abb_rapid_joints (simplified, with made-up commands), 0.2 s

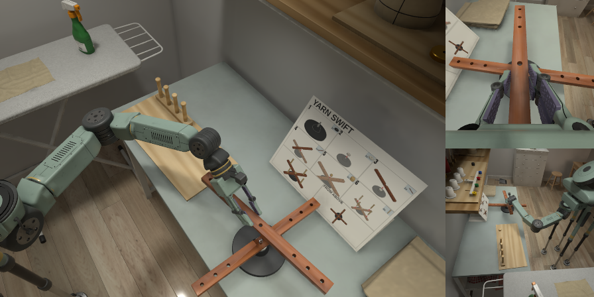R joints -21 88 78 97 72 56 23, 676 -422 150, -8 -76 -64, -100 10 1, 33. Torso joints 570. Base. Camera 322 -614 983, 46 39 -80, 65 -76 0
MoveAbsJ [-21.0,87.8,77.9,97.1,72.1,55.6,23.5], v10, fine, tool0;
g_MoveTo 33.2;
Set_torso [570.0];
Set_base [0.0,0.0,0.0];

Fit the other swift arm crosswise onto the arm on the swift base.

MoveAbsJ [-17.3,85.6,77.0,92.2,68.9,59.0,32.4], v100, fine, tool0;
g_MoveTo 0.3;
